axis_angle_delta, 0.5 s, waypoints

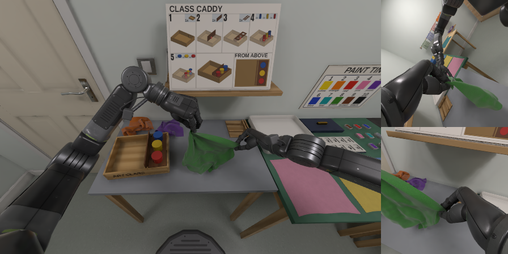R 429 -192 177, 11 54 -84, 99 3 15, 0, tips 15 38 125, 24 48 125, 7 49 126, -10 43 56, -22 42 51. L 413 -13 299, 10 -41 -91, 45 83 -32, 0, tips 15 -39 126, 24 -49 125, 7 -48 126, -10 -43 56, -22 -42 51. Base. Head 0 42. Camera 94 -1 613, 72 0 -70, 0 -100 0

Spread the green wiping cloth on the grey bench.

right position: -0.8 -3.0 4.1; rotation: -0.85 -0.27 0.46 8.4; thumb: 0.1 1.4 -0.5; index: -0.2 -0.5 -0.2; middle: -0.1 -0.7 -0.4; ring: 0.0 0.0 0.0; little: 0.0 0.0 0.0
left position: -0.3 0.0 -2.3; rotation: 0.21 0.44 0.87 14.3; thumb: 0.1 -1.5 -0.5; index: -0.1 0.3 -0.2; middle: -0.1 0.6 -0.3; ring: 0.0 0.0 0.0; little: 0.0 0.0 0.0
base: 0.0 0.0 0.0
